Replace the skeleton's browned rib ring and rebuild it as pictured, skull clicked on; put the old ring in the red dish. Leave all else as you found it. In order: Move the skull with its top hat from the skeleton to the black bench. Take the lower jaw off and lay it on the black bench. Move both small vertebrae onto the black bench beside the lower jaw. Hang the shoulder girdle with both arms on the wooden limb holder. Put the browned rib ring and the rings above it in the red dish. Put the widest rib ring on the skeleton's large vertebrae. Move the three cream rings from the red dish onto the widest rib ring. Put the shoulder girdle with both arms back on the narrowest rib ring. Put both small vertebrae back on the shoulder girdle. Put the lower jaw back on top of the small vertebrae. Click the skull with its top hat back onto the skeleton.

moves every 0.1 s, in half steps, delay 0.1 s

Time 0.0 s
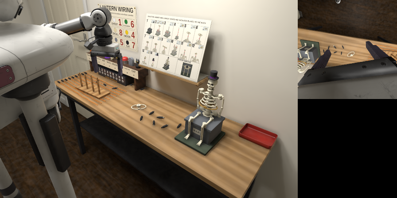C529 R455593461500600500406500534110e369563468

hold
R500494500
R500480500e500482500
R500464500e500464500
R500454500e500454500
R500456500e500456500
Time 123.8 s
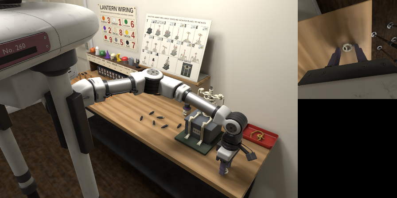C529 R574674395500600500432500427043e502596447

R500506500
hold
R500500500500500500482
hold
hold
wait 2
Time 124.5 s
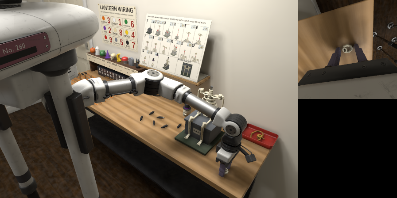C529 R574675395500600500432500427036e502597447

hold
hold
R500500500500500500493
R500500500500500500504
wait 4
R500488500
R499474502
R497452507
R493434515
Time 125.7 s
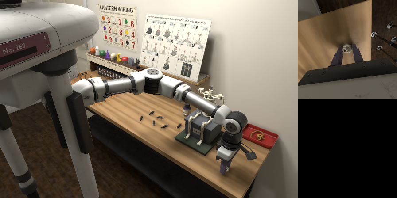C529 R574672396500600500432500427030e502596448

R489420532
R483418550
R478416559
R475418562
R477418564
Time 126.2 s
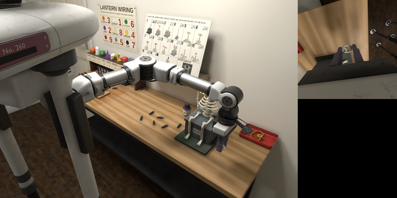C529 R570650407501600500432501427030e496585457

R476418565
R476418565
R477418564
R475418562
R474418564
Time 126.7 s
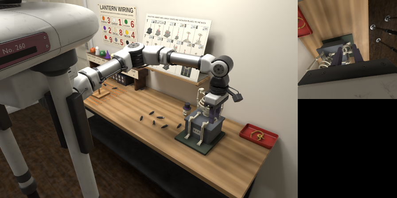C529 R564629424500600500432500427030e485573467

R476418565
R478420565
R487426567500502500500
R499436571
R520452573
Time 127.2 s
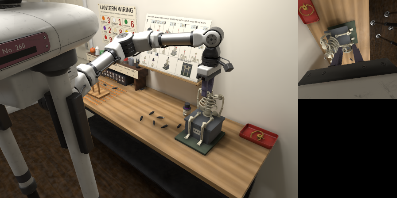C529 R559608441501600500431500427030e475564472

R536474573
R540496558
R536510542
R524520525
R511524512
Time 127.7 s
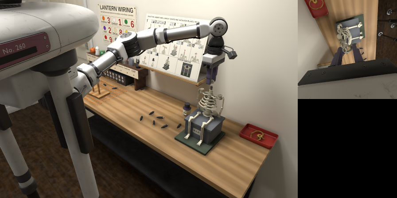C529 R568605457500600500431500427030e480563468

R503516503
hold
R500500500
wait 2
R501506498
R501510498
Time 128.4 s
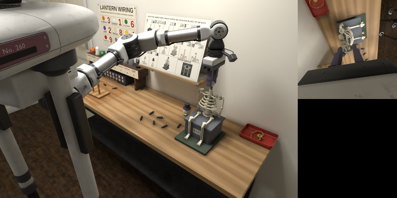C529 R569607457500600500431500427030e480564469

R500514500
R500512500
R500512500
R500510500
hold
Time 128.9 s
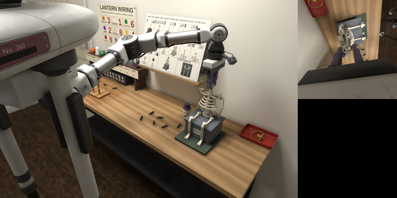C529 R569610457500600500431500427030e480566469

hold
hold
R500508500
R500514500
R500518500
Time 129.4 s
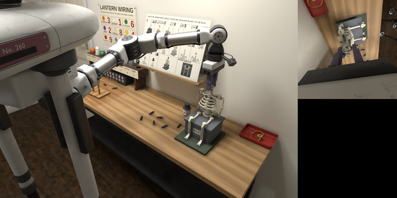C529 R569611457500600500431500427030e479566469

R500516500
R500510500
hold
hold
R500502500499500502510
hold
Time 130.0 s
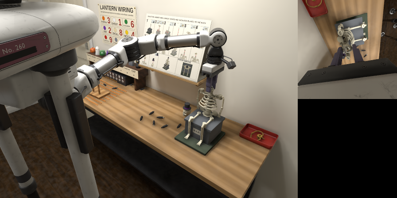C529 R569614457500600500431500427030e479568470

hold
R500500500
hold
hold
R500486500
R499470502500500500513
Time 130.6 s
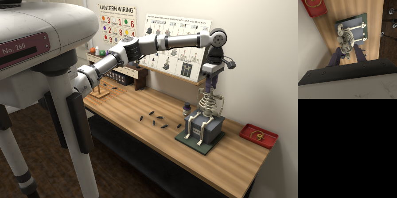C529 R569614457500600500431499427040e480567470

R493458502
R484456507
R468476518500496497500
R450502527497492495500e442508543
R430524536490482487500e405528567
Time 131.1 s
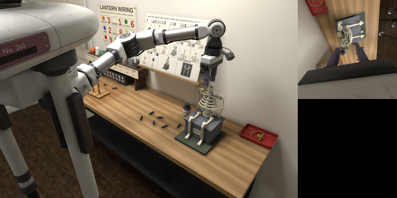C529 R565605459501600500432500426053e476564471

R418532541484472479500
R414534546478462470500
R415536547478456464500
R421544549480454461500
R433556551483454461500
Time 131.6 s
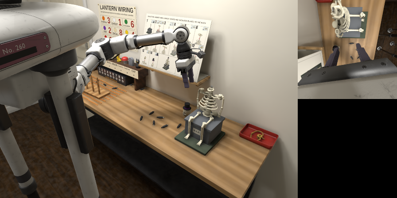C529 R545614470524596489455501411053e442574489

R454572553487454459500
R474586554491456457500
R497594549496456458500e413614481
R515598545498454458500
R527600540503454458500
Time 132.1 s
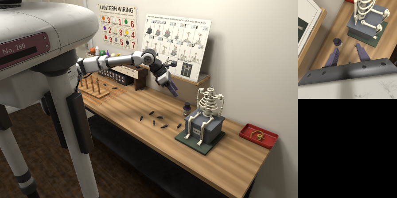C529 R535633484562579497495500400053e408600489

R530598540506458461500
R529594534507468469500
R524588530506478479500
R518566522503486490500
R509544515503494497500
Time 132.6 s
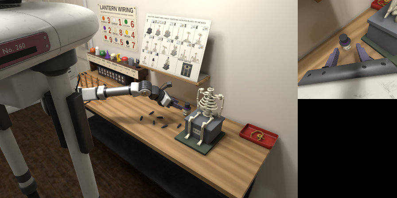C529 R542658492580556522527499404053e404632478

R504522508
hold
hold
hold
hold
R510508503
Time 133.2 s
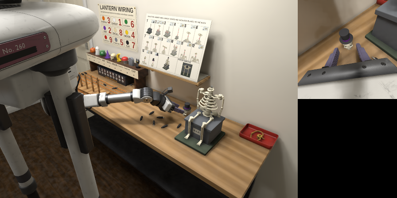C529 R543663494580555525530500404053e405637475

R522516508
R538526510500498500500
R547532515
R543528514
R528520510
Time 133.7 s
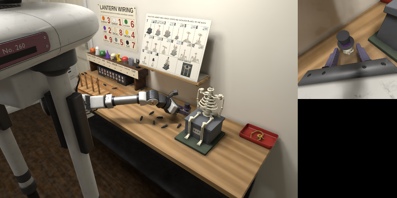C529 R552669497580555525530500405053e413639476

R515510504
R504502501
hold
R499500502500500500476
R500500500
hold
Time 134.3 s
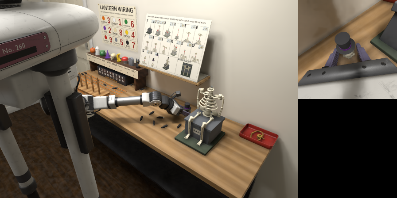C529 R554671498580555526530500405053e417639476

hold
hold
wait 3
R500488500
R498474499
R494452495e493476515
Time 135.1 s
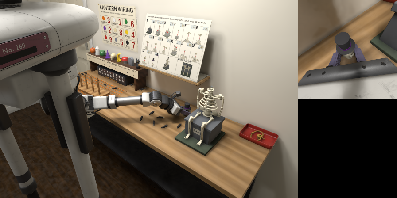C529 R554670498580555526530500405038e417639476

R487436487e488470518
R476426473e477476512
R463424460500496500500e471486505
R454424452500492500500e470494499
R450426447500488500500e474496497
